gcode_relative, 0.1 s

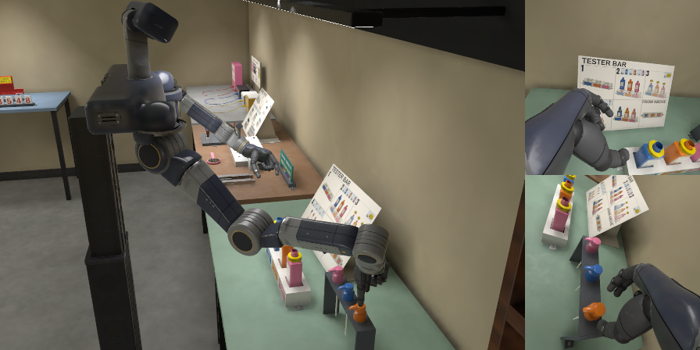R 545 -431 1076, -1 0 -100, 47 88 0, 47, tips 15 16 124, 24 78 125, 7 77 126, -10 40 66, -21 39 60. L 443 267 1128, 13 -73 -67, -99 -17 0, 37, tips 15 -11 124, 15 -83 125, 6 -43 74, -10 -41 66, -22 -39 59. Base. Camera 126 -1352 1797, 17 91 -38, 98 -18 -1

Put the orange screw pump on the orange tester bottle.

T1 G91 G1 X-0.1 Y0.1 Z-3.8 A-0.2 B-0.2 C0.0 S46.8
